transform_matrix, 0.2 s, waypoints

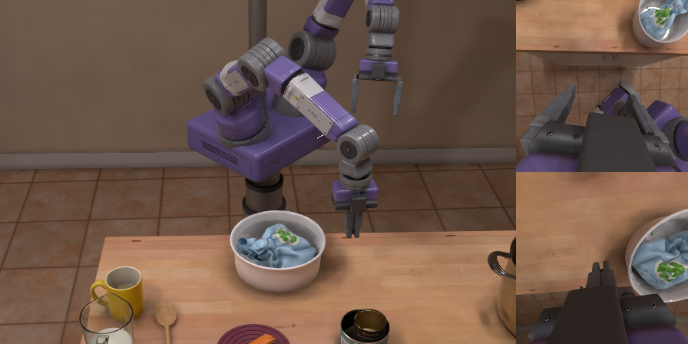R 562 -311 124, 4 -3 -100, -64 -77 0, 7. L 403 -25 271, 21 -31 -93, -82 -58 0, 94. Camera 1342 -1452 1159, -58 61 -54, 73 69 0
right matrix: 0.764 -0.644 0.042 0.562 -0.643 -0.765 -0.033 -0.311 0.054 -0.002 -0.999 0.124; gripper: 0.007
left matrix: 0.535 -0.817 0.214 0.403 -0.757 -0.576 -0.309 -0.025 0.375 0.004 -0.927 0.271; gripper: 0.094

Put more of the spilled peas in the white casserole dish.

right matrix: 0.765 -0.643 0.041 0.533 -0.642 -0.766 -0.034 -0.356 0.053 0.000 -0.999 0.124; gripper: 0.006
left matrix: 0.535 -0.817 0.214 0.403 -0.757 -0.576 -0.308 -0.025 0.375 0.003 -0.927 0.271
